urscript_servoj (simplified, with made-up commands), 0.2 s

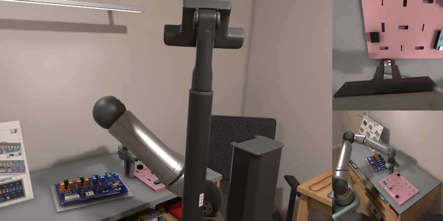R joints -48 49 -73 111 53 64 37, 508 -33 20, 0 0 -100, -100 -8 0, 19. Torso joints 439. Base. Camera -530 623 625, 75 -61 -25, -62 -78 4
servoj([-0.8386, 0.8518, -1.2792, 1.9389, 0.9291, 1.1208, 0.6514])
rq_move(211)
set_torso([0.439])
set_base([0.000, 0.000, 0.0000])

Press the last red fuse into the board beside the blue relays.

servoj([-0.8428, 0.8051, -1.2991, 1.8776, 0.8543, 1.1707, 0.6120])
rq_move(255)
